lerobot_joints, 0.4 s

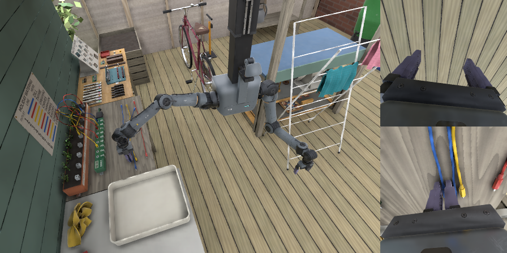R joints -22 122 -32 47 -48 65 65, 305 -840 814, 17 2 -99, -14 99 0, 11. L joints 14 4 20 84 -8 -99 -12, 494 391 441, 0 0 -100, 0 100 0, 94. Torso joints 103. Base. Camera 1200 -511 1976, -67 8 -74, 20 98 -9
{"right_j1.pos": -22.1, "right_j2.pos": 122.1, "right_j3.pos": -32.2, "right_j4.pos": 47.4, "right_j5.pos": -48.3, "right_j6.pos": 64.6, "right_j7.pos": 65.3, "right_grip.pos": 12, "left_j1.pos": 14.2, "left_j2.pos": 3.8, "left_j3.pos": 19.6, "left_j4.pos": 84.1, "left_j5.pos": -8.1, "left_j6.pos": -98.8, "left_j7.pos": -11.9, "left_grip.pos": 100, "t1.pos": 103.3, "forward.pos": 0.0, "left.pos": 0.0, "turn_left.pos": 0.0}

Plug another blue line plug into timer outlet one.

{"right_j1.pos": -18.6, "right_j2.pos": 125.1, "right_j3.pos": -35.7, "right_j4.pos": 49.3, "right_j5.pos": -48.5, "right_j6.pos": 62.7, "right_j7.pos": 60.5, "right_grip.pos": 0, "left_j1.pos": 14.2, "left_j2.pos": 3.8, "left_j3.pos": 19.6, "left_j4.pos": 84.1, "left_j5.pos": -8.1, "left_j6.pos": -98.9, "left_j7.pos": -11.9, "left_grip.pos": 100, "t1.pos": 103.3, "forward.pos": 0.0, "left.pos": 0.1, "turn_left.pos": 0.0}
